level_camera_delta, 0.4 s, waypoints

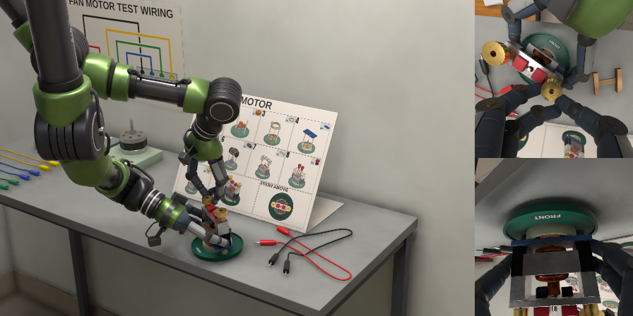R -82 808 1483, 73 59 34, -42 -1 91, 83, tips 0 -52 145, 12 48 146, -12 48 146. L -88 738 1528, 7 100 -4, -81 8 58, 2, tips 0 10 142, 12 -22 148, -12 3 138. Base. Camera 855, -1 39 92, 100 4 0

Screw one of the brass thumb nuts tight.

R501501502499499500485t500532497i500478498m500476498 L497503494500507502498t500474484i500533485m500505498 B500500500
